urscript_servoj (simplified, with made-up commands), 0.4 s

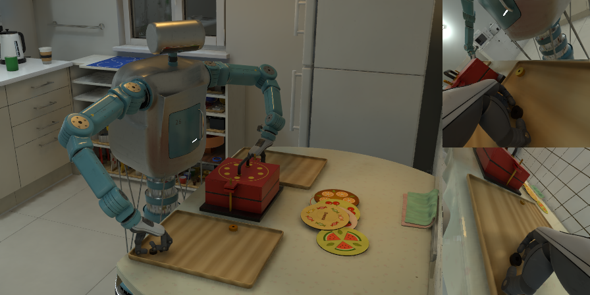R joints 70 83 -94 74 142 -44 -87, 427 -521 761, 0 0 -100, 69 72 0, 20, tips 17 22 106, 17 71 107, 6 44 74. L joints 85 68 -110 116 107 -41 -70, 344 226 762, 0 0 -100, 15 99 0, 20, tips 17 -23 106, 17 -71 108, 6 -43 74. Torso joints 246. Base. Camera 1369 -1509 1614, -53 77 -35, 82 57 -1
right: servoj([1.2168, 1.4416, -1.6331, 1.2897, 2.4826, -0.7680, -1.5216])
right: rq_move(201)
right: set_thumb([0.017, 0.022, 0.106])
right: set_index([0.017, 0.071, 0.107])
right: set_middle([0.006, 0.044, 0.074])
left: servoj([1.4778, 1.1868, -1.9272, 2.0280, 1.8666, -0.7079, -1.2160])
left: rq_move(202)
left: set_thumb([0.017, -0.023, 0.106])
left: set_index([0.017, -0.071, 0.108])
left: set_middle([0.006, -0.043, 0.074])
set_torso([0.246])
set_base([0.000, 0.000, 0.0000])

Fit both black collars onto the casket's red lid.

right: servoj([1.2188, 1.4432, -1.6334, 1.2939, 2.4757, -0.7667, -1.5147])
right: rq_move(219)
right: set_thumb([0.017, 0.027, 0.106])
right: set_index([0.017, 0.066, 0.107])
left: servoj([1.4790, 1.1871, -1.9277, 2.0299, 1.8625, -0.7082, -1.2120])
left: rq_move(218)
left: set_thumb([0.017, -0.027, 0.106])
left: set_index([0.017, -0.066, 0.108])
left: set_middle([0.006, -0.044, 0.075])
set_base([0.000, 0.000, 0.0003])
